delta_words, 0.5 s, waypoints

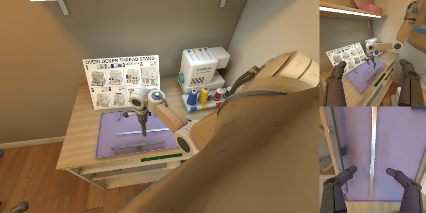R -79 664 388, 0 100 0, -11 0 99, 70, tips 0 -47 146, 0 39 141. L -320 331 64, 65 13 74, 75 2 -66, 126, tips 0 75 146, 0 -74 147. Base. Head -48 52. Camera 723, 0 79 62, 100 0 0

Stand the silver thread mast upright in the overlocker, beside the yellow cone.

R right 0 close 34t500519484i500484490 L right 0 tipaway 0 B500500500
